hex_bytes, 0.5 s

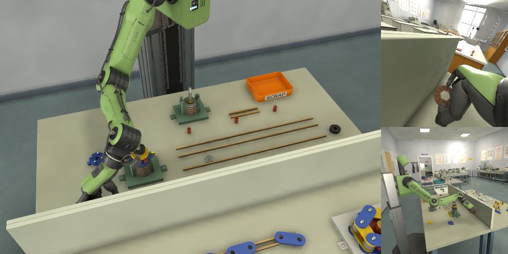R -263 878 521, 4 94 -33, -89 -11 -44, 31, tips 16 16 108, 16 78 108, 6 45 64, -10 42 57. Base. Camera 1749, -1 72 69, 100 1 0

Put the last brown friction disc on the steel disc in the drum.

8AB4AA7397BF8ED3A7D6D800800800800800800800800800800800800800800800
